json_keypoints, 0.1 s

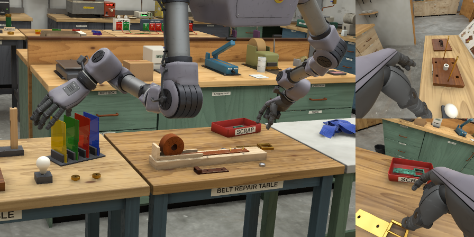R 375 -562 88, 12 35 -93, 92 -39 -3, 44, tips 15 6 125, 24 86 126, 5 44 74, -11 40 66, -27 38 59. L 328 412 248, 48 9 -87, 17 -98 0, 96, tips 15 12 123, 26 -105 124, 5 -106 125, -16 -106 122, -40 -102 103. Base. Camera -1118 1115 682, 75 -61 -26, -62 -78 6
{"right": {"points": [360.3, -603.9, 199.2, 345.3, -549.3, 88.7, 404.1, -574.0, 86.9], "thumb": [14.7, 6.3, 124.7], "index": [24.1, 86.5, 125.9], "middle": [5.0, 43.6, 73.9], "ring": [-11.3, 40.4, 66.0], "little": [-27.1, 37.6, 59.2]}, "left": {"points": [271.0, 401.9, 352.4, 338.5, 355.1, 247.5, 318.5, 469.3, 247.8], "thumb": [15.0, 12.0, 123.1], "index": [25.9, -105.4, 124.4], "middle": [5.0, -106.2, 125.3], "ring": [-16.1, -106.4, 121.7], "little": [-39.7, -102.0, 103.2]}, "base": [0.0, 0.0, 0.000]}

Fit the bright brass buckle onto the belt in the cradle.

{"right": {"points": [325.2, -596.7, 183.8, 321.9, -523.9, 83.3, 378.2, -553.7, 80.1], "thumb": [15.2, 5.7, 124.8], "index": [23.5, 87.2, 125.8], "middle": [5.0, 43.6, 74.0], "ring": [-11.4, 40.5, 65.4], "little": [-27.3, 37.8, 59.0]}, "left": {"points": [270.7, 401.8, 352.4, 338.2, 355.1, 247.4, 318.1, 469.3, 247.7]}, "base": [-0.1, 0.1, 0.000]}
